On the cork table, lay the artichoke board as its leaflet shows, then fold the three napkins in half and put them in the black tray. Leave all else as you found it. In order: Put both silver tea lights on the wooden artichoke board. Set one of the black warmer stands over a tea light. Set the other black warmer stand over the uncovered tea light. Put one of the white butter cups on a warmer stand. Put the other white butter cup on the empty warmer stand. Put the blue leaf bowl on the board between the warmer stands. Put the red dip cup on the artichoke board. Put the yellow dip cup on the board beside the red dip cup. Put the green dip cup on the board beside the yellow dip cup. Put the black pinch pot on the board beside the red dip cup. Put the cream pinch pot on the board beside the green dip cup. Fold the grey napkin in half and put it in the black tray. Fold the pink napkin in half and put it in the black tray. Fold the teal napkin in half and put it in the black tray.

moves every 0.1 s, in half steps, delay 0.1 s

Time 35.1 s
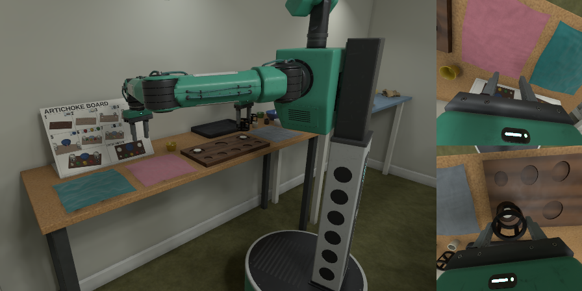C520 R531600611500600500432500426073e594540679 L417596532500600500432500427046e459532449

R422502439500482502500
R422502439500484502500
R424500439500486502500
R424500439498486502500
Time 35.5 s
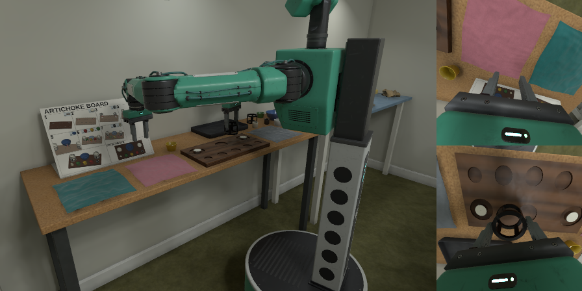C520 R515600598500600500442501419073e573541670 L417596532500600500432500427046e459533449

R424502439498486500500e424498441
R422502441500488500500e423496433
R422502441500492502500e429496432
R424502439500494502500e432500428
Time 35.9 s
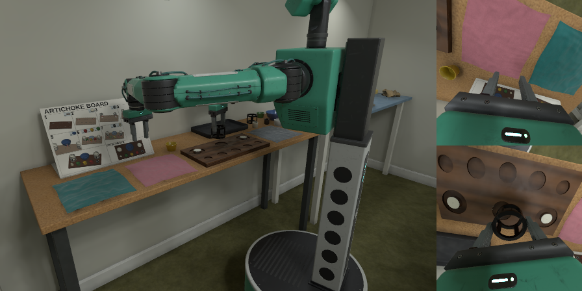C520 R498601585501600500450501413073e557541657 L417596532500600500432500427046e459532449

R424502441e438500427
R427502445e444502426
R438510453e455508434
R452518463e467508446
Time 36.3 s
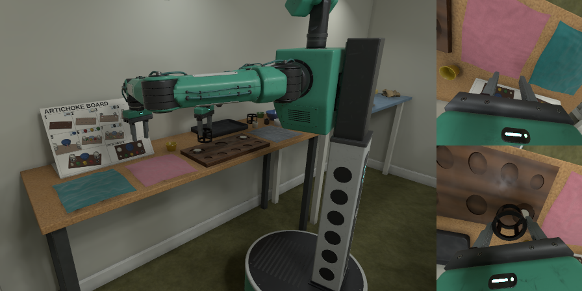C520 R482601572501600500453501412073e543542642 L417596532500600500432500427046e459532449

R472526478e480510465
R489526492
R500516500
hold
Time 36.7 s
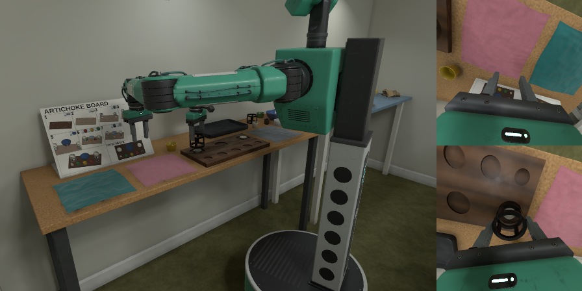C520 R474606566500600500453500412073e539544634 L417596532500600500432500427046e459532449

hold
hold
hold
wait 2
R505498503
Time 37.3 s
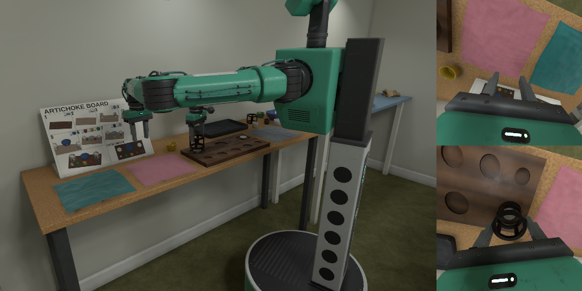C520 R474607566500600500452500412073e539545634 L417596532500600500432500427046e459532449

hold
hold
hold
R504508499
R504516499
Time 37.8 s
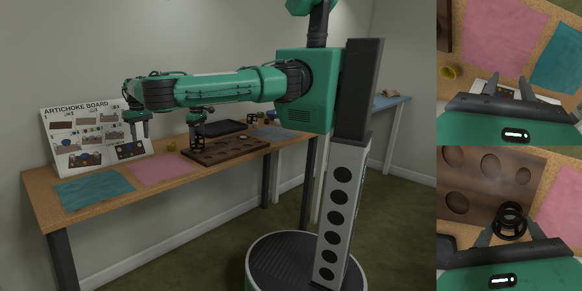C520 R474607567500600500452500412073e539545634 L417596532500600500432500427046e459532449

R502522500
R502522500
R504520499
R504516501
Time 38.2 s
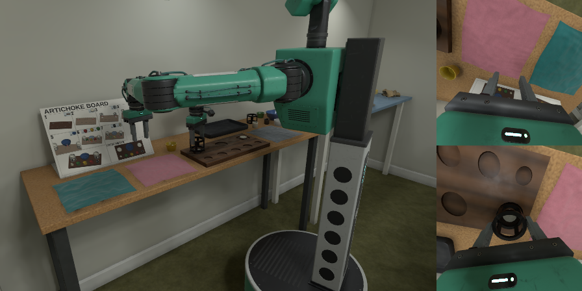C520 R474611567500600500452500412073e539547633 L417596532500600500432500427046e459532449

R502512502
R502508502
R502504500
hold
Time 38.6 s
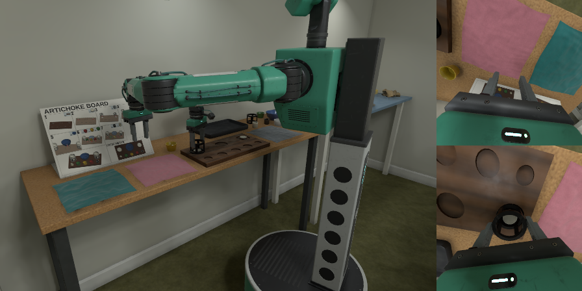C520 R474614567500600500452500412073e539549633 L417596532500600500432500427046e459532449

hold
hold
R502500500
R502504500500500500516
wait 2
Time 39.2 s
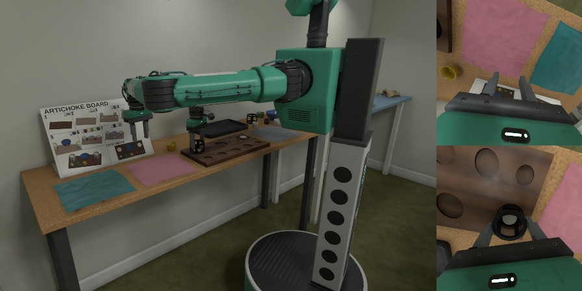C520 R474614567500600500452500412073e539549633 L417596532500600500432500427046e459532449

hold
hold
hold
R504484501
R502466502
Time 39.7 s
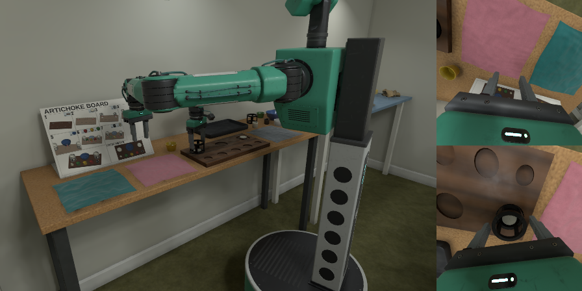C520 R474614566500600500452500412089e539549633 L417596532500600500432500427046e459532449

R505446503
R510436511e502460516
R524438537e516456538
R538452563
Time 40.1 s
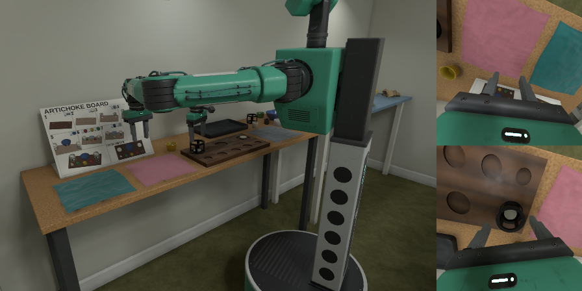C520 R475604567500600500453500412089e539544635 L417596532500600500432500427046e459532449

R549474581500502500500
R554490589500504500500
R555498591500506500500
R555500591500508500500e568494570
